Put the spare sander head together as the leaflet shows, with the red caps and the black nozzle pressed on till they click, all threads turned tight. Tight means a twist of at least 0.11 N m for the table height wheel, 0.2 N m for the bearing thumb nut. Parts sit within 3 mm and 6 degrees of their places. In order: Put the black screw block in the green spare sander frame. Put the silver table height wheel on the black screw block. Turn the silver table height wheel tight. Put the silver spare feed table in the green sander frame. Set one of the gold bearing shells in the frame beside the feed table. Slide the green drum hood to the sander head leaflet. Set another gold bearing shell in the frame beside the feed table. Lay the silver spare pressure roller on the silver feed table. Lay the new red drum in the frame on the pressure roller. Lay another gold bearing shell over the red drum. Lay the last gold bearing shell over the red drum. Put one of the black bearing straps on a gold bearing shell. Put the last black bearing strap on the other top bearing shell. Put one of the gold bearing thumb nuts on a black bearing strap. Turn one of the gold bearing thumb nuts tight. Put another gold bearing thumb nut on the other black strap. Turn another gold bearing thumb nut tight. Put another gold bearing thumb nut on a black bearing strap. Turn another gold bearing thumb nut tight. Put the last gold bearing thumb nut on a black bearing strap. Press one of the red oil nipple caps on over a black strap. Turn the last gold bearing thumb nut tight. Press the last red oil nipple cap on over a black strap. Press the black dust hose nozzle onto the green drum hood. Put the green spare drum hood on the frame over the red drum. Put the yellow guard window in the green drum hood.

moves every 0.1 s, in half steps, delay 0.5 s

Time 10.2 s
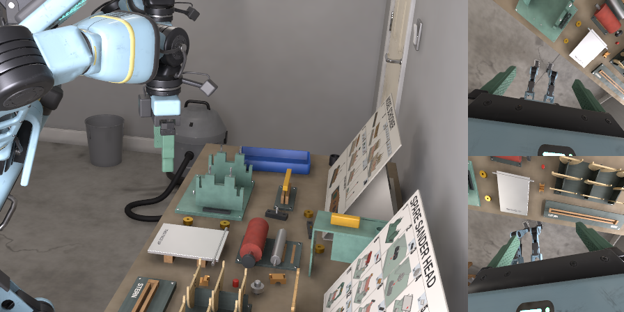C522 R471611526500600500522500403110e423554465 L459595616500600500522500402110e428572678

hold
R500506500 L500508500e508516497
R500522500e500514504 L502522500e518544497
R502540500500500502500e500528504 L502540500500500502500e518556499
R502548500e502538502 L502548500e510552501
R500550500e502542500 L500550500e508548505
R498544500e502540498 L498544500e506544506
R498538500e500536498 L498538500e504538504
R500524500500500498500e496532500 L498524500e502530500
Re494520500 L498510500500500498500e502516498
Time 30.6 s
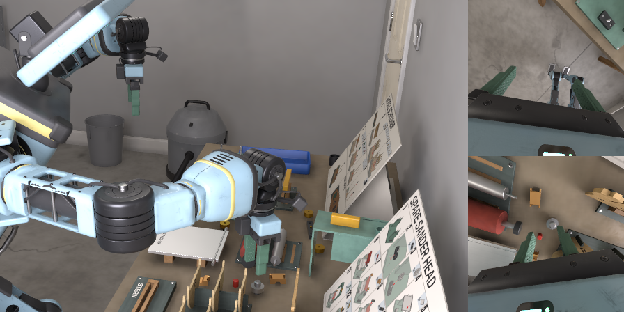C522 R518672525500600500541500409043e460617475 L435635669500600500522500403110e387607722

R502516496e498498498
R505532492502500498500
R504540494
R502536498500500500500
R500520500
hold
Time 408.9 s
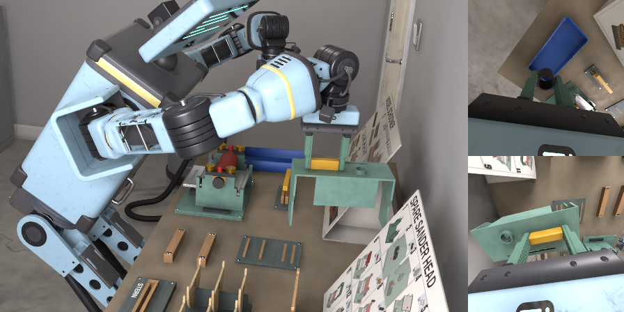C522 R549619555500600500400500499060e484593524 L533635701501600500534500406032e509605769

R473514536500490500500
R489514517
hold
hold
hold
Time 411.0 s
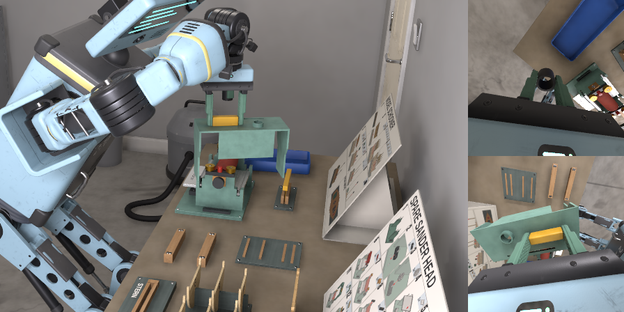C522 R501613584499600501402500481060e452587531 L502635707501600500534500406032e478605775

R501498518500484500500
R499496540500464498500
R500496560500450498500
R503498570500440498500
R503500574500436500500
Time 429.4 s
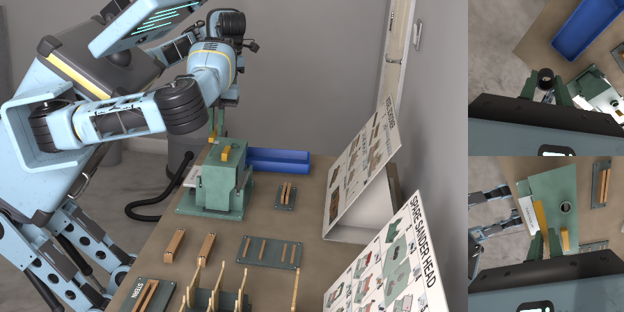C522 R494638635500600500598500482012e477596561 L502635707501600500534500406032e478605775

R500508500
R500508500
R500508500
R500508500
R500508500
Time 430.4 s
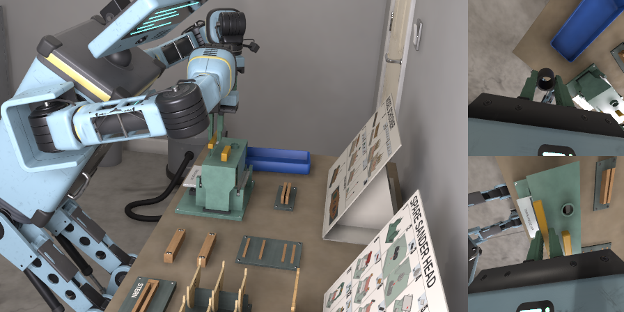C522 R494643635500600500598500482012e477599561 L502635707501600500534500406032e478605775

R500508500
R500508500
R500508500
R500508500
R500508500
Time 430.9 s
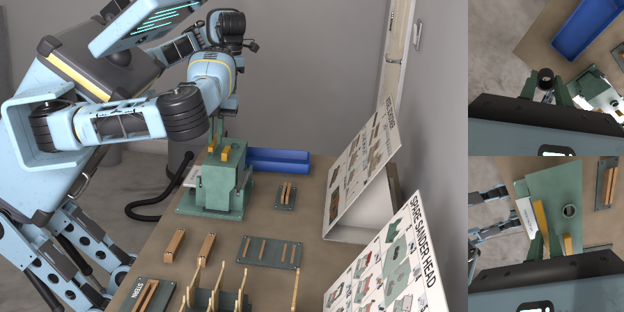C522 R494645635500600500598500482012e478600561 L502635707501600500534500406032e478605775

R500508500
R500508500
R500508500500500502500
R500508500
R500510500
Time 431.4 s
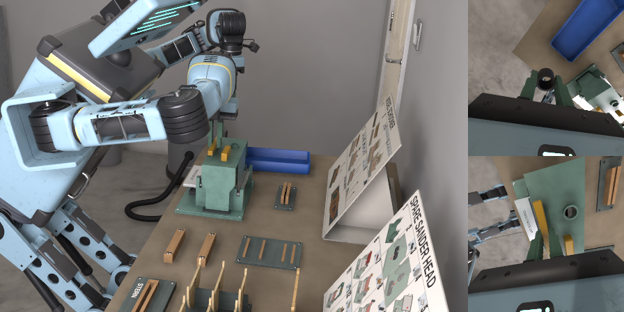C522 R494647635500600500598500482012e478602560 L502635707501600500534500406032e478605775

R500512500
hold
hold
R500510500
R500508500500500500500
hold
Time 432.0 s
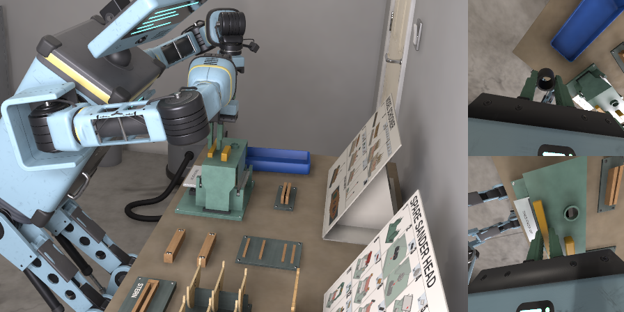C522 R494648635500600500598500482012e478602560 L502635707501600500534500406032e478605775

R502500500
hold
hold
hold
hold
R500502500500500500515
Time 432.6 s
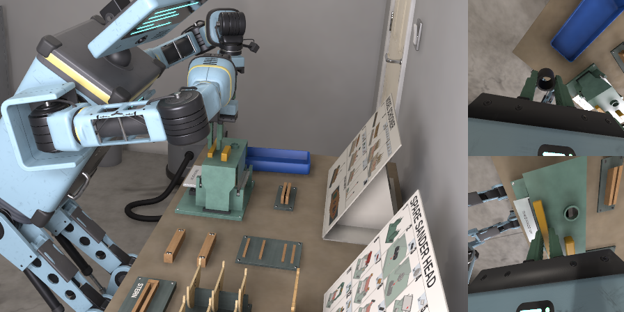C522 R494648635500600500598500482012e478602560 L502635707501600500534500406032e478605775

R500502500500500500506
R500500500
hold
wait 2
R500470496 L502500474500518500500
R497442486 L504500444500538500500
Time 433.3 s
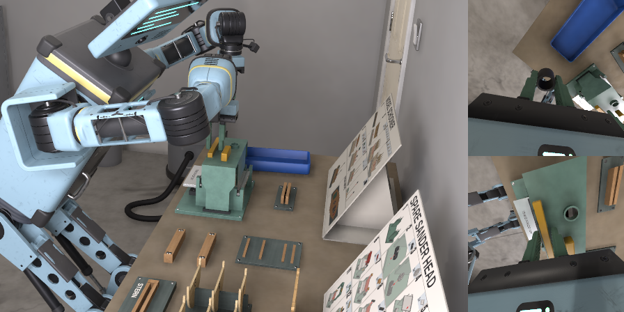C522 R494649635500600500598500482018e478603560 L502635707501600500534500406032e478605775

R488442445 L504500417500554500500
R475456404e456486417 L505500401500564500500e560484423
R469468382e440494398 L504502393500570500500e560484411
R467476378e432504397 L504502393500570500500e551480408
R467482378e416496400 L506502397500570500500e541474409
R467486378e405494405 L506502397498570500500e535480407
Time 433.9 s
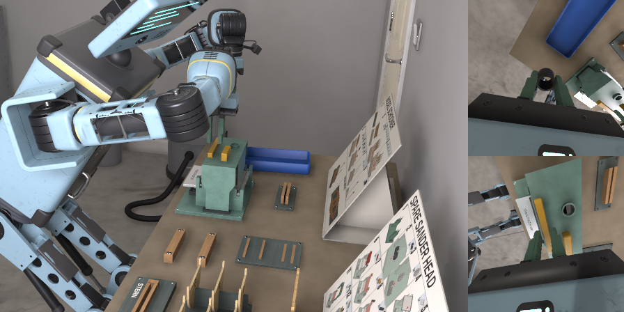C522 R493640633500600500598500482018e475599556 L503635699501600500516500401032e486604767

R467490376e403510413 L504506395498570500500e533496403
R469494376e404524423 L504510397500568498500e529504402
R471500384e407530437 L507512403500566498500e523506406
R473504400e416530450 L506514413498560500500
R478512425 L503518434498548500500
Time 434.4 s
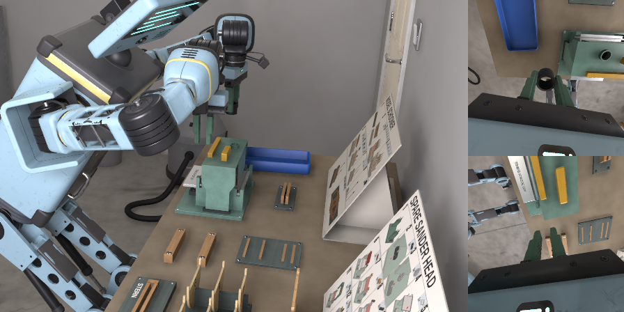C522 R485633601500600500598500482018e455598528 L505635671500600500452500412032e499598742

R486516451 L503520456500534498500
R494512476 L503522480500518500500
L502520494500506500500
L500512502
hold
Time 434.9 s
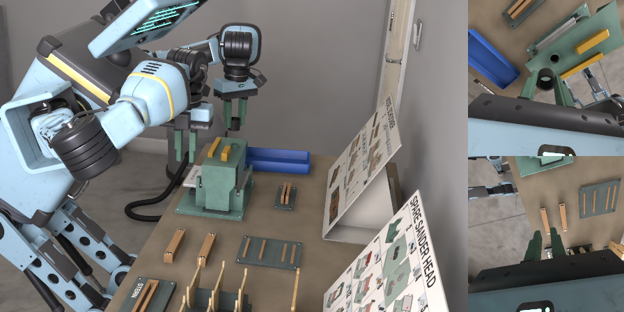C522 R477633570500600501598500482018e431605512 L506638645500600500410500456032e505600718

L500502500
hold
L500500500
hold
L500502500
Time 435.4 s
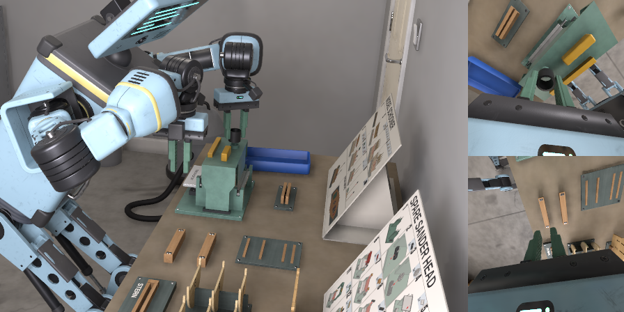C522 R476635566500600500598500482018e429607511 L507643641500600500406500467032e506602716

L502506502
L504510502
L502512502500500502500
L502510502
L502510500
L500510500
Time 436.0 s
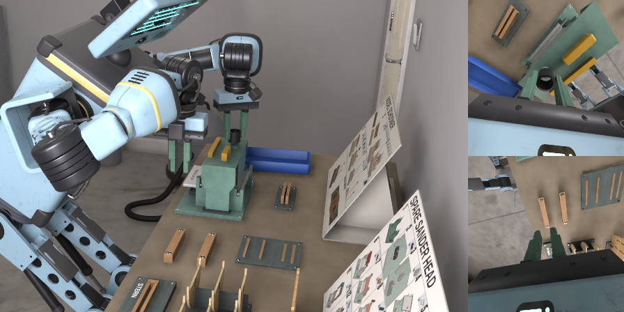C522 R476635566500600500598500482018e429607511 L507643641500600500406500467032e506603716

L500510500
L500512500
L500516500
L500518500
L500520500
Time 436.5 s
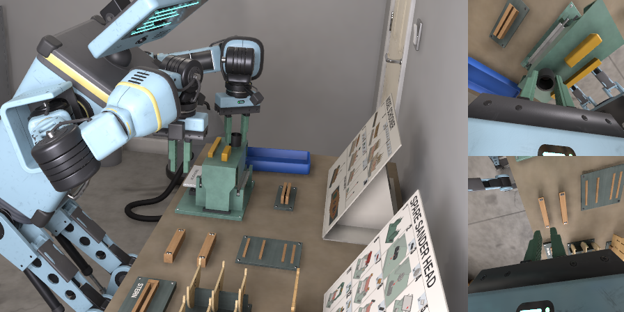C522 R476635566500600500598500482018e429607511 L507646641499600500406499467032e506605716

hold
L502500500500500500500
hold
L500500500
hold
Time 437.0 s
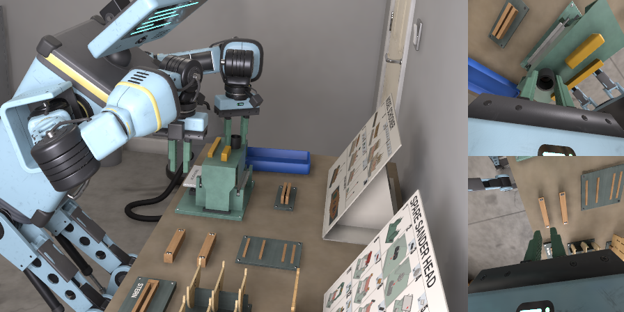C522 R476635566500600500598500482018e429607511 L507647641500600500406500466032e507605716

hold
hold
hold
hold
hold
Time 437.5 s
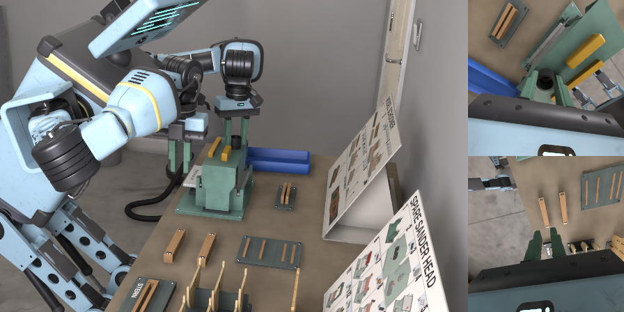C522 R476635566500600500598500482018e429607511 L507647641500600500406500467032e507606716

hold
hold
hold
L500502500500500500514
L500502500500500500505
L500500500
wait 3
L500472500
L498446506500498500500
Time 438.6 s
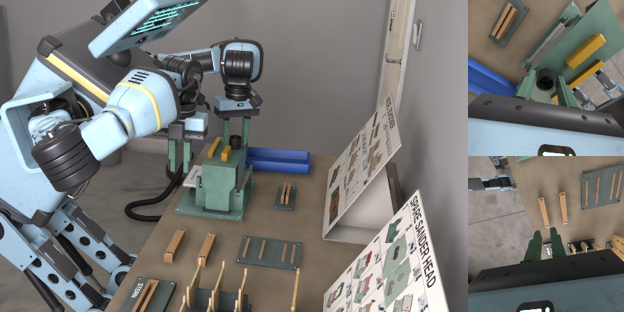C522 R476635566500600500598500482018e429607511 L507648641500600500406500466037e507606716

L496438532500488500500
L497444566500478500523
L495460599500470500500
L493476617500464502500e468474615
L491486623500462502500e455470622
L491490625502462500500e451490620
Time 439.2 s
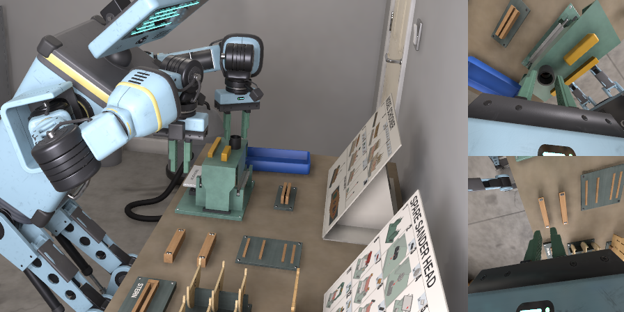C522 R476635566500600500598500482018e429607511 L507640642500600500406500465037e506601718

L491496625502462500500e446508614
L491500625502462502500
L493504617500464502500
L494508603500468500500
L494516575502476500500
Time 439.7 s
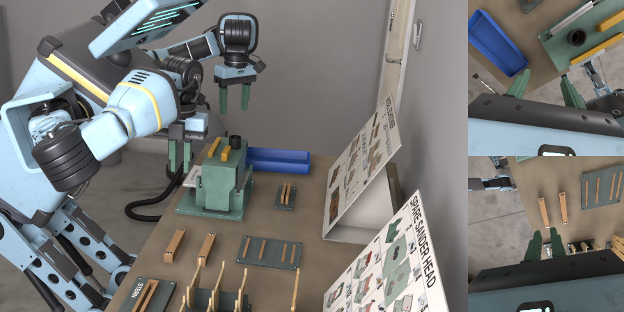C522 R476635566500600500598500482018e428607511 L505632671500600499422500438060e496596748

L496518548502484502500
L500512524502490502500
hold
hold
L500500500
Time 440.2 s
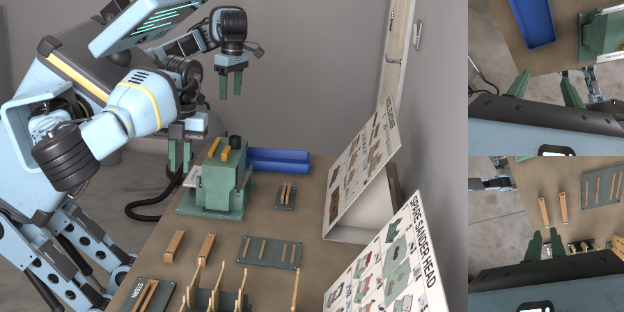C522 R476635566500600500598500482018e429607511 L502633701500600499446499416060e481603772

R500500500500500500540
R500500500500500500540
R500500500500500500537
hold
hold
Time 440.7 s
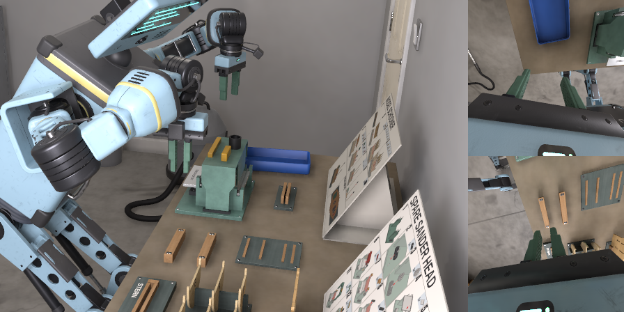C522 R476635566500600500598500482018e429607511 L502635706500600500451500413060e479605774

hold
hold
hold
hold
hold
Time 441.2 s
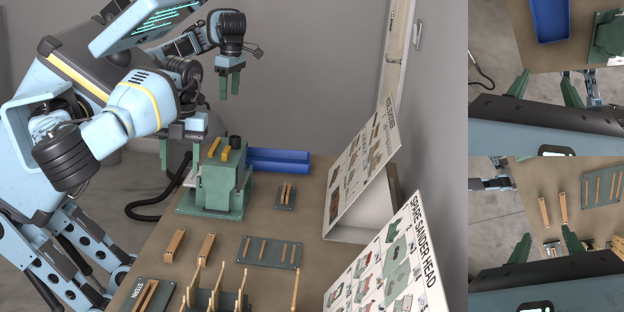C522 R476635566500600500598500482060e429607511 L502635706500600500451500413060e479605774

hold
hold
hold
hold
hold
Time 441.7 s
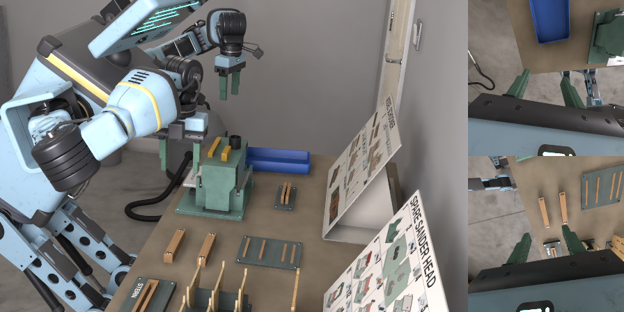C522 R476635566500600500598500482060e429607511 L502635706500600500451500413060e479605774

hold
hold
hold
hold
hold
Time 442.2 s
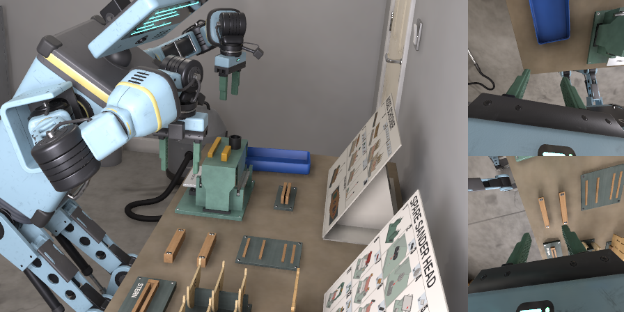C522 R476635566500600500598500482060e429607511 L502635706500600500451500413060e479605774

done
